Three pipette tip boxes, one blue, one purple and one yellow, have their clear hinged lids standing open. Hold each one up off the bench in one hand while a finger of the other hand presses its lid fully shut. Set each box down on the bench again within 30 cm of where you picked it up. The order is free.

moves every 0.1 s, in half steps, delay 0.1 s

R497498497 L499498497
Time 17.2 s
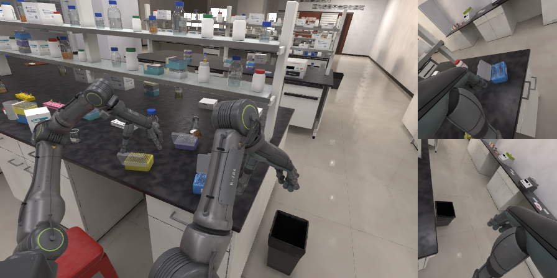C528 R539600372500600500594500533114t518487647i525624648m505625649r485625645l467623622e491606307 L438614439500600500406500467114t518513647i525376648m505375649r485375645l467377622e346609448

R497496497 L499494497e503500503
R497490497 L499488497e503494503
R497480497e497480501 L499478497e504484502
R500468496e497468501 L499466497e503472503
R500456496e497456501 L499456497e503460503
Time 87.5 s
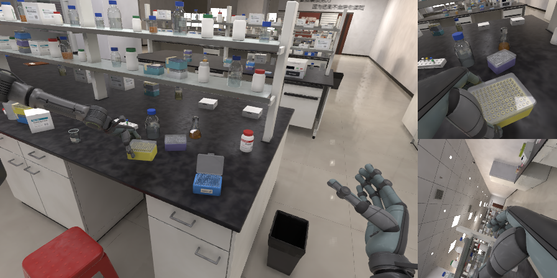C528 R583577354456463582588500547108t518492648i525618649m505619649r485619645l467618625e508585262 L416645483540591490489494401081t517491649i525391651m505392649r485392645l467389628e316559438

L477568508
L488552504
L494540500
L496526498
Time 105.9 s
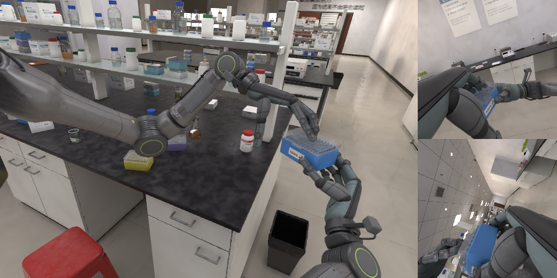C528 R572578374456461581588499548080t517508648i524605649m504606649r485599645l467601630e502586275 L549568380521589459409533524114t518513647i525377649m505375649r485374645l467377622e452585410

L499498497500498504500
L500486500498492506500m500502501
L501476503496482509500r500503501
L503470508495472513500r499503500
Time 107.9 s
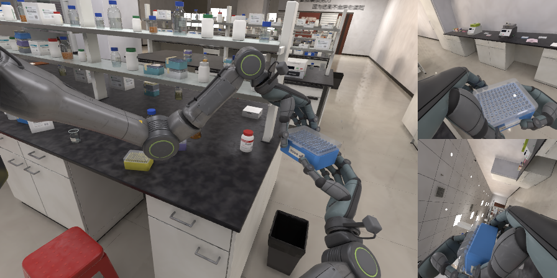C528 R572578375456461581588499548080t518508648i525605649m504606649r485599645l467601630e501586275 L564572389523589461412502452105t518504649i525382650m505381649r485382645l467379623e463580398

Lt500492500i500508500m500510500r500509500l500506503
Lt500491500i500509500m500511500r500511500l500507504
Lt500490500i500510500m500511500r500511500l500504502
Lt500497500i500509500m500505500r500505500l500501501
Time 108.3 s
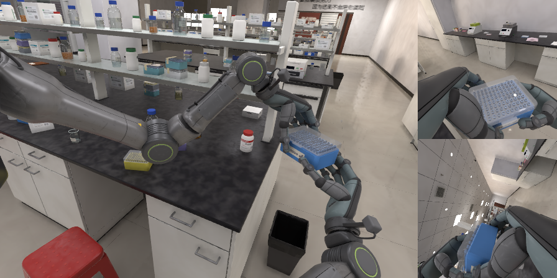C528 R572578375456461581588499548080t518508648i525605649m504606649r485599645l467601630e501586275 L565574388523589462412502452086t518496649i524391649m505393649r485392645l467384626e463582396

Lt500503500i501504500m500499500r500499500l500502501
L497498497t500488500i500504500m500503499r500501500l500504502
Lt501472498i500511500m500507499r500503500l500507503
Lt502460495i499518500m500511499r500505500l500509503
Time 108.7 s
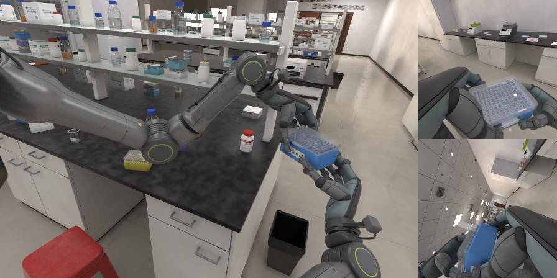C528 R572578375455461581588499548080t518508648i525605649m504606649r485599645l467601630e502586275 L565574388523590462412502452082t518494649i525394649m505394649r485394645l467387627e463582396

Rt501525498i500485499m501491499 Lt502463495m500512499r500506500l500507502
R495494496t500508500i500495500m500497500 Lt502462495i500521499m500514499l500506501
R496494494t500499500i500501500m500501500 Lr501506500
Rr500501500l500501500 Ll500502500
Ri500501500m500501500r500502500l500502500
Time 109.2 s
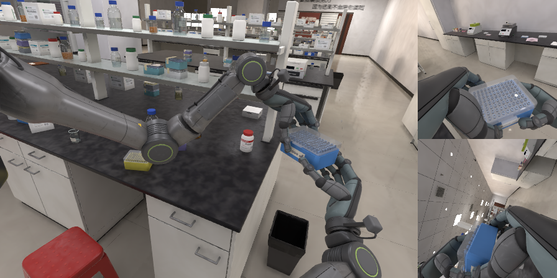C528 R572578374456461581588499548083t518506648i524607649m504607649r485599645l467601630e502585275 L565574388523589462412502453080t518492649i525394649m505394649r485394645l467397630e463582396

Rt500499500m500501500l500502500
R497496492t500498500i500503500m500503500r500504500l500503500
R502496479t500492500i500507500m500506500r500509500l501504499
R511496463t500490500i500510500m500509500r500515500l501509497
R524496441t500490500i500509500m501509500r500514500l500511496
